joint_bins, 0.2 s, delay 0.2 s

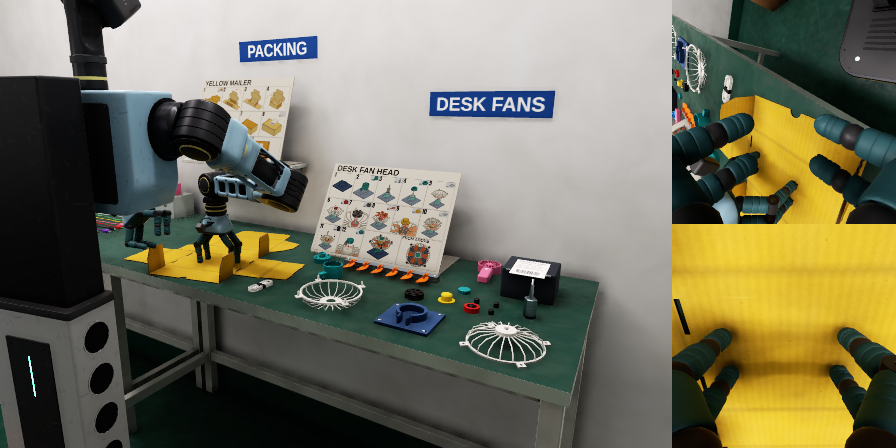R joints 56 19 -80 92 58 -89 -20, 423 -24 16, 1 0 -100, 0 100 0, 85, tips 19 -50 131, 19 51 131, -19 49 131, -19 -49 131. L joints 39 67 -72 134 89 -47 -34, 274 61 96, -13 -70 -70, -14 71 -69, 41, tips 19 28 113, 19 -29 113, -19 -29 113, -19 28 112. Torso joints 715. Base. Camera -736 -784 455, 92 32 -24, 33 -94 0

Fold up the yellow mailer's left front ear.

128 128 128 128 128 128 128 193 128 128 128 128 127 129 128 128 128 128 128 128 127 123 128 120 130 128 123 94 128 128 128 128 128 128 128 128 128 128 128 128 128 128 128 128
